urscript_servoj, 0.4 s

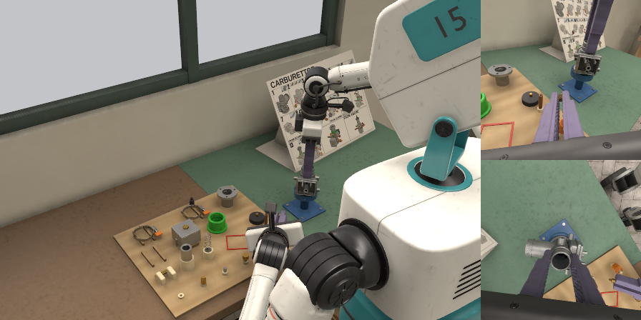R joints 114 16 -121 76 -61 74 -2, 535 -100 141, 1 1 -100, -79 62 0, 34. L joints 0 31 -32 131 -163 43 27, 456 37 85, 72 -59 -36, -53 -81 26, 7. Torso joints 386. Base. Camera -355 613 914, 73 -41 -55, -49 -87 1
servoj([1.9846, 0.2842, -2.1133, 1.3286, -1.0667, 1.2865, -0.0405]) # right
rq_move(187) # right
servoj([0.0011, 0.5412, -0.5633, 2.2858, -2.8462, 0.7459, 0.4756]) # left
rq_move(242) # left
set_torso([0.386])
set_base([0.000, 0.000, 0.0000])

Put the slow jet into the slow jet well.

servoj([1.9831, 0.2838, -2.1129, 1.3272, -1.0655, 1.2866, -0.0418]) # right
rq_move(255) # right
servoj([-0.1778, 0.1644, -0.5305, 2.0460, -2.7400, 0.3391, 0.0640]) # left
rq_move(255) # left
set_base([0.000, 0.000, -0.0001])
